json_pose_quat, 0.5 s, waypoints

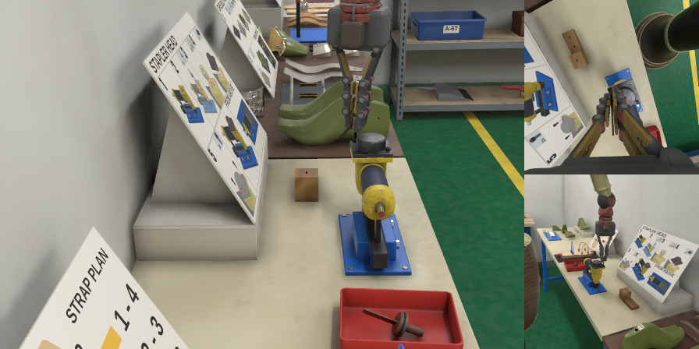R 521 71 994, 2 0 -100, -95 30 -2, 3. Base. Camera 583 1171 1355, 8 -92 -39, -100 -7 -3
{"arm": {"position": [0.521, 0.071, 0.994], "rotation": [0.009, -0.590, 0.807, -0.003], "gripper": 0.003}, "base": [0.000, 0.000, 0.000]}

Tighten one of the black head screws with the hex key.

{"arm": {"position": [0.515, 0.070, 0.994], "rotation": [0.002, -0.941, 0.337, -0.005], "gripper": 0.000}}
